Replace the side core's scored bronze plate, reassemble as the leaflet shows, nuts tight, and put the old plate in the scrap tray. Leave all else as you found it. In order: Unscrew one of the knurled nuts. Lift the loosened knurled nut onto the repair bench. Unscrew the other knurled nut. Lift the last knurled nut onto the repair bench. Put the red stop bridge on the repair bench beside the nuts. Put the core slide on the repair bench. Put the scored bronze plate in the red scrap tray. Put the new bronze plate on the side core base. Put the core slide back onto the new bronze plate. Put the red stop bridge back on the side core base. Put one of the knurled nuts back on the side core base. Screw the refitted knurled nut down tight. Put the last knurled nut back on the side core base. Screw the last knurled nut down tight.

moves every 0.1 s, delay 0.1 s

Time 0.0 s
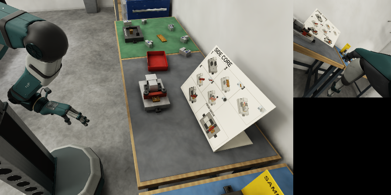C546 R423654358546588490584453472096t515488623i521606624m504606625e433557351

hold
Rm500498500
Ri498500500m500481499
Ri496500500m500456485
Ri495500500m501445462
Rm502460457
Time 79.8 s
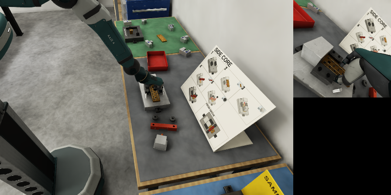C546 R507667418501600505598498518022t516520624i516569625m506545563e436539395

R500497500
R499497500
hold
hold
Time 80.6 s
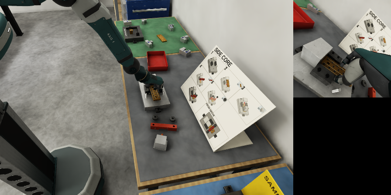C546 R507666418501600506598498518022t515520624i516569625m506545563e436538395

R500493500t502518496
R500491500i501483495
R500487499
R500478498500500500500
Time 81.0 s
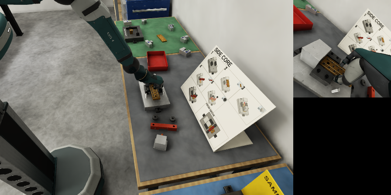C546 R507664418501600507599498516022t516520624i516569625m506545563e436536395

R499471495
R495467489500501501500
R489469482500502501500
R481477474500504500500
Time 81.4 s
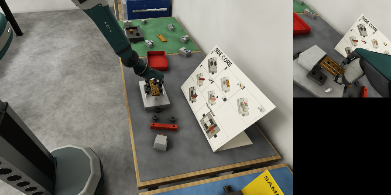C546 R506654415501600506599498516022t516520624i514569625m506545563e435526393

R475486468500505500500
R472492465500505501500t500517496i503484496
R472493464500506501500
R472494463500506501500
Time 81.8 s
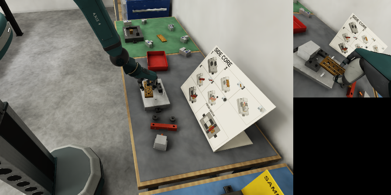C546 R497647403501600506600498509022t516520624i515569625m506545563e434514387

R472494464500506500500
R471495463500507500500
R471496463500507501500
R472497463500508501500
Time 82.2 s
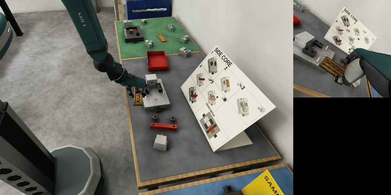C546 R485645388502600506600498500022t515520624i516570625m506545563e433508379

R471497463500508500500
R471497463500508500500
R471497463500509501500
R471498463500509501500
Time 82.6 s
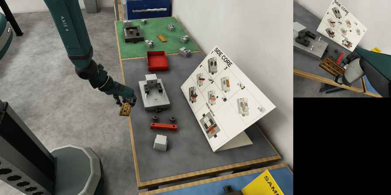C546 R473644373503600506599498488022t515520624i516570625m506545563e431505370

R471498463500510500500
R472498463500510500500
R473498465500510500500
R483499477
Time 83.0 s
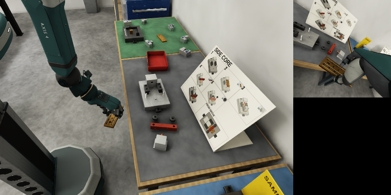C546 R461643358503600506596498474022t515520624i516570625m506545563e430503359

R493499490500502501500
hold
R500499499500500500500
hold
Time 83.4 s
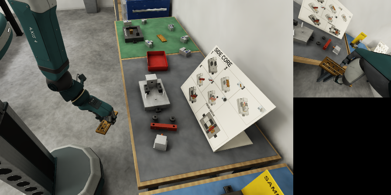C546 R457643352503600505595499468022t514520624i516570625m506545563e429503355

Rt503517497
R498499498500501500500
R488498486500505500500
R478498472500509500500
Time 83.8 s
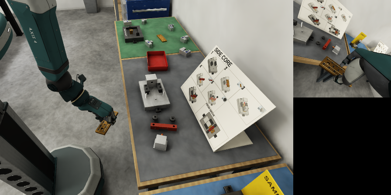C546 R457643352503600505595498468022t516520625i516569625m506545563e429503354

R472498464500511500500
R470499463500512500500
R470499464500513500500
R470500464500513500500
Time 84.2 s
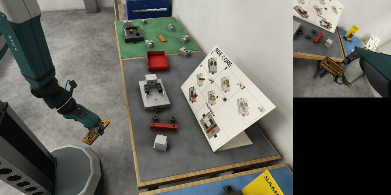C546 R447643339504600505589498454022t516520625i516569625m506545563e425503343

R471500462500513500500
R470500462500514500500
R470499462500514500500
R470500463500514501500
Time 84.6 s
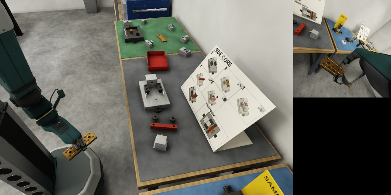C546 R433643322506600504576498435022t516520625i516569625m506545563e416504326

R470500463500514501500
R469500462499514500500t500517496
R470500462499513500500
R470501463500513501500
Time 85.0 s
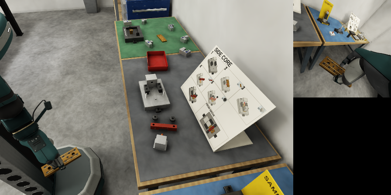C546 R423644309506600503564499423022t516520625i516569625m506545563e408505317

R470501463500513501500
R469500463499513500500
R469500463499513500500
R469501464500512500500
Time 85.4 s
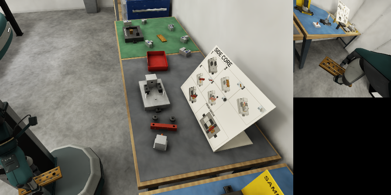C546 R411645294506600502548499412022t515520624i516570625m506545563e396505308

R470501464500512500500
R470501464500511500500
R470501463499511501500
R470502464499510500500
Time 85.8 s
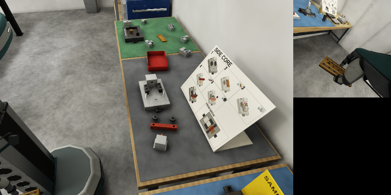C546 R399646279506600501532499405022t515520624i516570625m506545563e384505301

R472502468500509500500
R476501473500507501500
R485500484500504501500
R494499494
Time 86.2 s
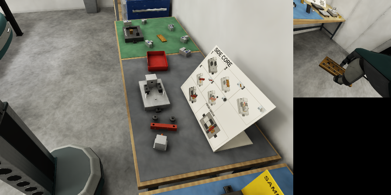C546 R388647265506600500520499402022t515520624i516570625m506545563e375507297

hold
hold
hold
B501500504
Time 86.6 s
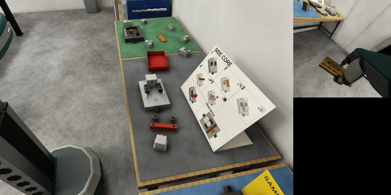C546 R387647264506600500518499402022t515520624i516570625m506545563e373507297

B503500512
B506500522
B509500530
R501498501t503517496 B511500538
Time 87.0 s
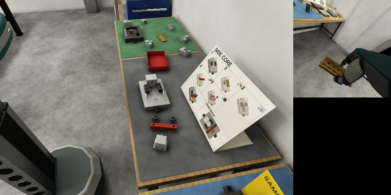C546 R391647266506600500521499402022t515520624i516570625m506545563e377507298

R501498501 B513501546
B515501554
R501499501 B517501560
B519501566
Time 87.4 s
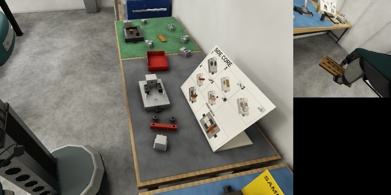C546 R409647275506600501534499406022t516520624i516570625m506545563e391507306

B520501572
B521502576
B522502580
B524502582
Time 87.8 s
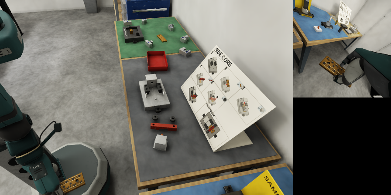C546 R435647295505600502553499415022t516520624i516570625m506545563e410507321

B524502583
Rt500517496 B524502585
R500499501500500499500 B524502585
B524502584
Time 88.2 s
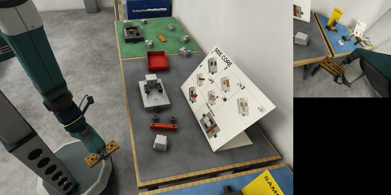C546 R459647324505600503572499430022t516520624i516570625m506545563e429507344

B523502582
B522502579
B521502574
B520502570
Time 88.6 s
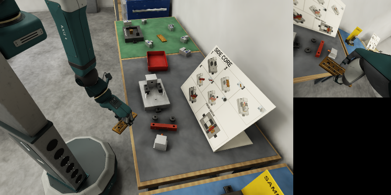C546 R475647359504600504586499449022t515520624i516570625m506545563e442507370

B519502565
B517501559
B515501552
R499498499 B512501545
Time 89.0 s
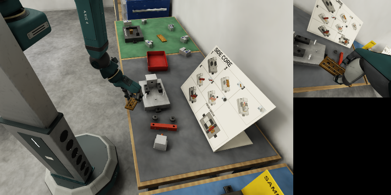C546 R482647389503600505594499467022t515520624i516570625m506545563e447507393

B510501538
B508501529
R500499500 B506501520
B503501511
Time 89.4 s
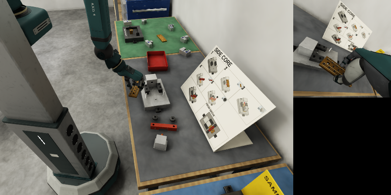C546 R483647406503600505598498478022t515520624i516570625m506545563e448507406

R500499499 B503501504
B508501501
R500499500500500500500 B518501500
B529501498
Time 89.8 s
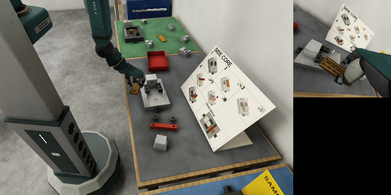C546 R483647411503600506598498480022t515520624i516570625m506545563e448507413

B539500495
B548500494
B556500495
B562500496
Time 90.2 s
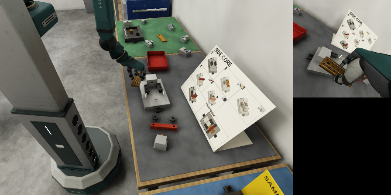C546 R485647426503600505598498480022t515520624i516570625m506545563e449507426

B566500496
B569499496
B570499496
B570499497
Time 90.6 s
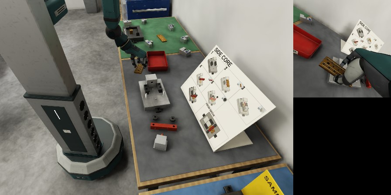C546 R488647456503600505598498480022t515520624i516570625m506545563e452507460

B569499499
B565499499
B559499500
B552499500
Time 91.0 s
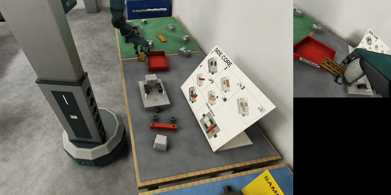C546 R490647481503600505598498480022t515520624i516570625m506545563e455507481

B545499500
B535499501
B525499502
B515499502
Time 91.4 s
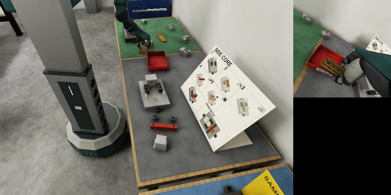C546 R492647500503600505598498479022t515520624i516570625m506545563e456507500

hold
hold
hold
hold
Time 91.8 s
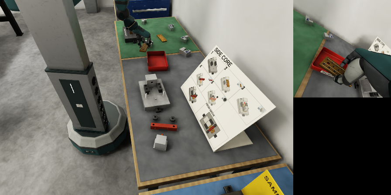C546 R492647504503600505598498480022t515520624i516570625m506545563e457507504

hold
R515503499 B500500500
R531508497
R542517497500499500500
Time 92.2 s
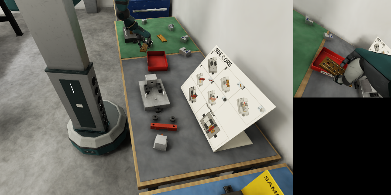C546 R496648503503600505598498480022t515520624i516570625m506545563e458509504

R545526497
R534537498
R518544498
R506541499
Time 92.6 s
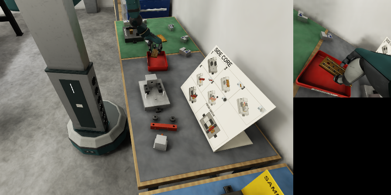C546 R511659502502600505598499481022t515520624i516570625m506545563e461521504

R501532499t503517497
R500521500
R499513500
R500505500
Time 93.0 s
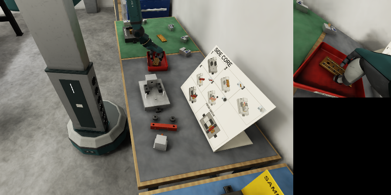C546 R513673502502600505598499481022t516520625i516570625m506545563e463536504

R499501500
hold
Rt500517496
R499500500t500513498i501487497
Rt500504499i500496499
R500500500t500499500i500501500
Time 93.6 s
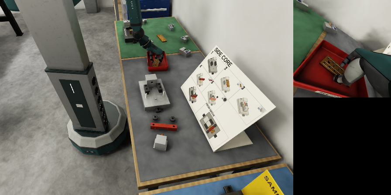C546 R513675502503600505598498480022t516520625i515570625m506545563e463537504

Rt500497500i500503500
Rt500495500i500505500
Rt500494500i501508500m500499505
Rt499495500i500506500m500498507
Rt499498500i500503500m500499507
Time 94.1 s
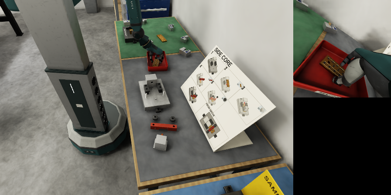C546 R513675502503600505598498480030t516515625i515576625m506544564e463537504

R499498500t499497500i500503500m500500506
R499485500
R500470501t500499500i500502500
R501458508500498498500t500501500m500500501
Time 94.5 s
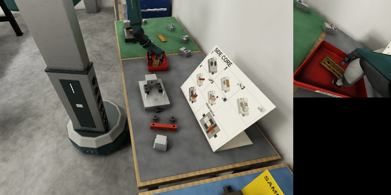C546 R513673502503600505598498480035t515511625i515580625m506543573e463535504

R501454519499495496500m500500501
R502464536498491493500
R502478551499488490500
R503490559499487488500
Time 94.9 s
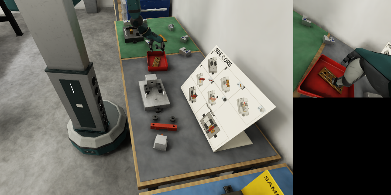C546 R514656510509600504599492487035t515512625i515581625m506543574e461520509

R503496562499486487500
R502501562500486486500
R502503562501487486500
R503505562501487486500
